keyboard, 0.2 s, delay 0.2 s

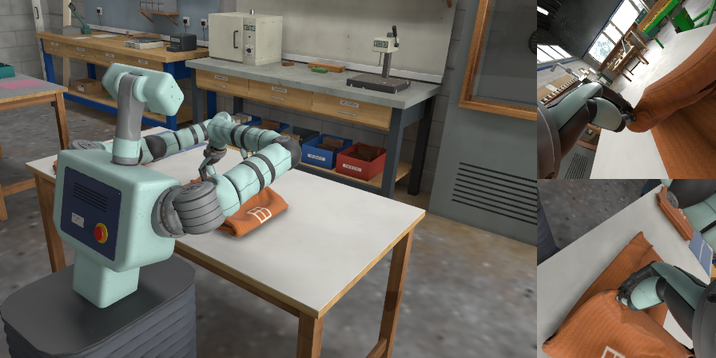R -166 643 1386, 26 94 -22, -72 34 60, 0, tips 15 35 103, 18 46 105, 7 45 105. L -33 643 1565, 29 94 -19, -78 34 53, 0, tips 14 -37 102, 17 -48 105, 4 -49 105. Base. Camera 1575, 1 40 92, 100 -3 0

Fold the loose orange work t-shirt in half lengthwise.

B -1 44 0.0
